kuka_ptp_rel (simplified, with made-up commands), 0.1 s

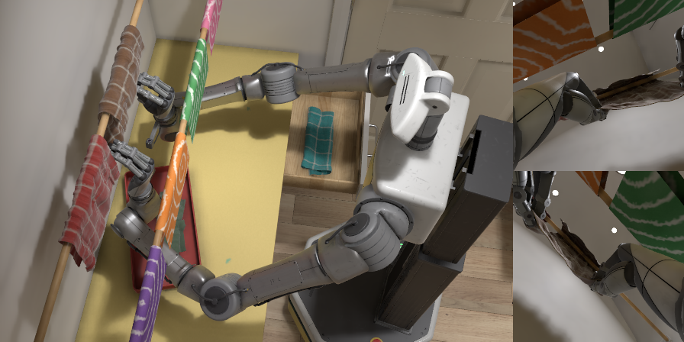R joints 62 10 -45 37 -131 -90 150, 754 23 1188, 67 8 74, -74 5 67, 0, tips 18 45 135, 25 54 136, 5 52 136, -11 51 131. L joints 46 35 -36 64 -130 -84 159, 717 201 1192, 67 -9 74, 74 3 -67, 0, tips 18 -45 135, 19 -58 136, 5 -53 136, -11 -51 131. Torso joints 700. Base. Camera 161 788 2441, 16 -45 -88, -94 -33 0

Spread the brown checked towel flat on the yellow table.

; hold
